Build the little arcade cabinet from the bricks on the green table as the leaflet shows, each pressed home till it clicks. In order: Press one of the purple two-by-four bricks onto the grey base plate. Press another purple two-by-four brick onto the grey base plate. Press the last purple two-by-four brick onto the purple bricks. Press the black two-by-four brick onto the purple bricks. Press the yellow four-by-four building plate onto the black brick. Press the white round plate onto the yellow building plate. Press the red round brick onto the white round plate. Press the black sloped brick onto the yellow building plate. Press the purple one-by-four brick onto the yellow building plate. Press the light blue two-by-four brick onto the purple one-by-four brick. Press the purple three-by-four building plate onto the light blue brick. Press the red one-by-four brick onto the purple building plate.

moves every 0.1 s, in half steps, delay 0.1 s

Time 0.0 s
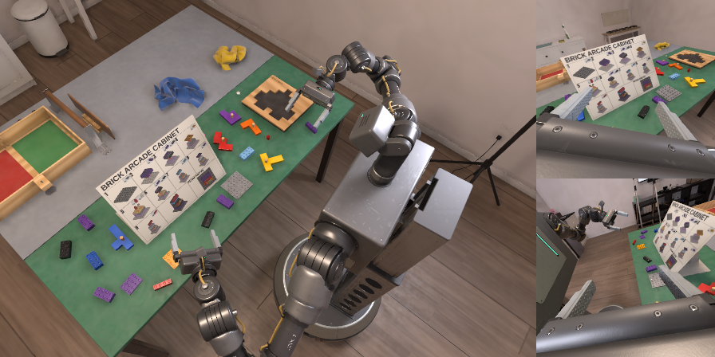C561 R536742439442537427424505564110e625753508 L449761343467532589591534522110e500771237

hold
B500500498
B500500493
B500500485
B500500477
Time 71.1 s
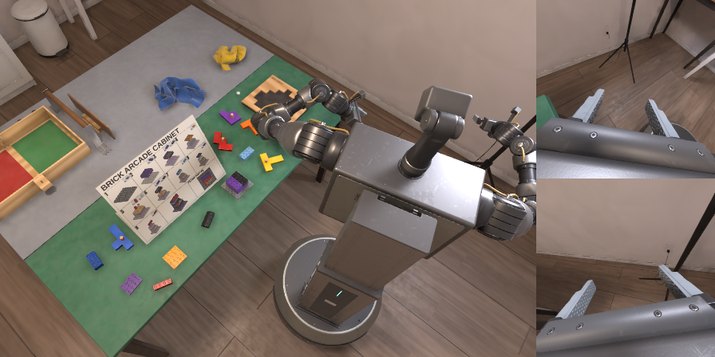C561 R748794484526557578595500468110e729768363 L617798483577564503504500400073e508773459

B531500500
B519500500
B508500501
B501500505
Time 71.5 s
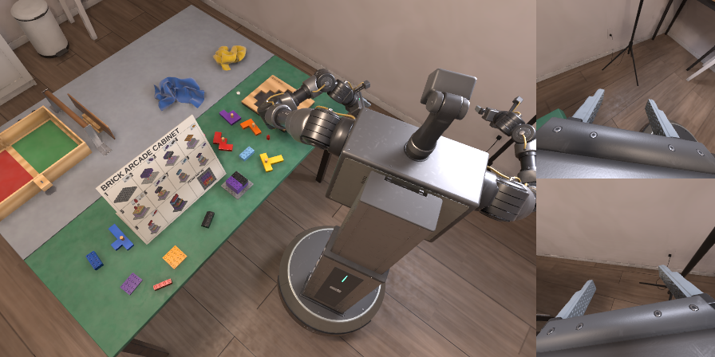C561 R753794494526558577595500468110e736768376 L623798494577564503504500400073e515773472

B499500511
B499500519
R500500502 B499500527
R497500504 L498502502 B500500534
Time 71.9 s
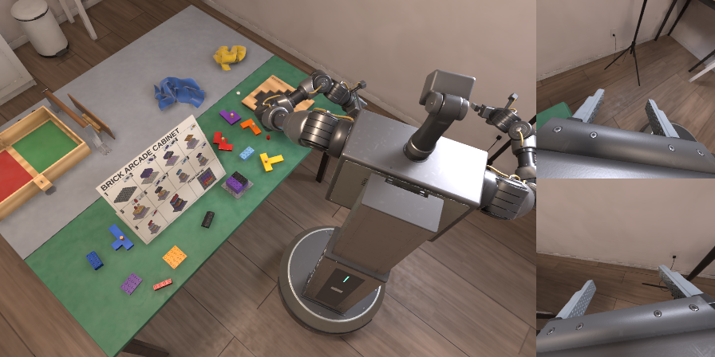C561 R748794500523557579596500472110e735768380 L617798494577564507508500400073e512773469

B500500540
B500500546
L498498500 B500500552
B500500558
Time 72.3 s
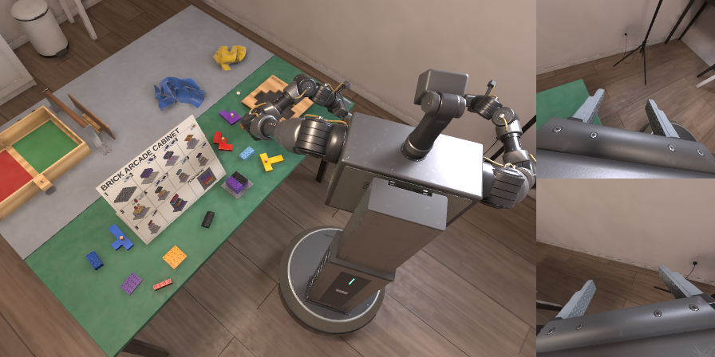C561 R729794518513557581599500484110e732768396 L600798496575564516521500402073e499773458

R498500502 B500500563
L498500500500498500500 B500500567
B500500572
B500500575
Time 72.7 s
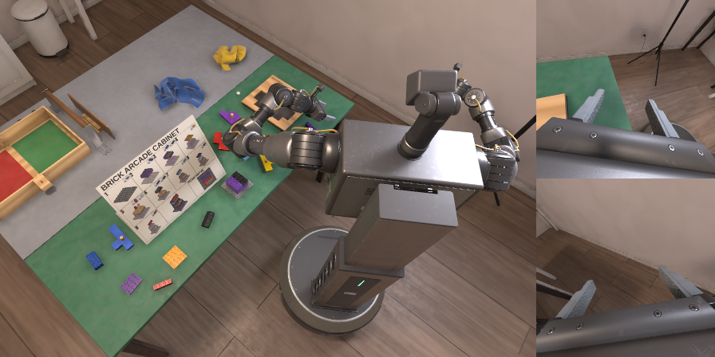C561 R695794541497557582600500504110e723768421 L573798494570564531540500408073e482773438

B500500578
R498498500 B500500580
B500500583
B500500584
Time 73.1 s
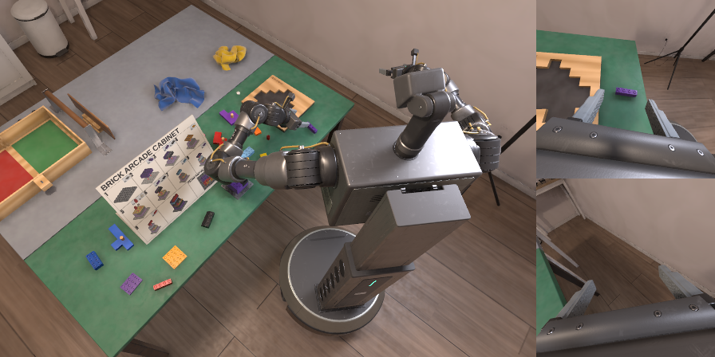C561 R650794559478557579596500527110e705768449 L542798484561564547561500421073e468773409

B500500583
B500500585
B500500582
B500500582
